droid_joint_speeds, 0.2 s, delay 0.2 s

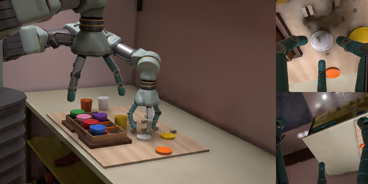R joints 112 4 -87 84 -109 119 131, 449 57 311, 0 0 -100, 0 100 0, 142, tips 0 -82 147, 71 41 147, -71 41 147. L joints 106 82 -122 91 -114 87 51, 392 567 54, 0 0 -100, 39 92 0, 65, tips 0 40 146, 35 -20 146, -35 -21 146. Torso joints 360. Base. Camera 1019 -914 598, -40 88 -25, 90 42 6

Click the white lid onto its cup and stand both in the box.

[0.00, 0.00, 0.00, 0.00, 0.00, 0.00, 0.00, 0.00, 0.000, 0.000, 0.000, 0.000, 0.000, 0.000, 0.000, 0.000, 0.000, -0.08, -0.03, 0.00, -0.04, 0.04, -0.08, 0.01, 0.61, 0.000, -0.032, 0.000, -0.033, 0.017, -0.001, 0.034, 0.021, 0.000, 0.000, 0.000, 0.000, 0.00]
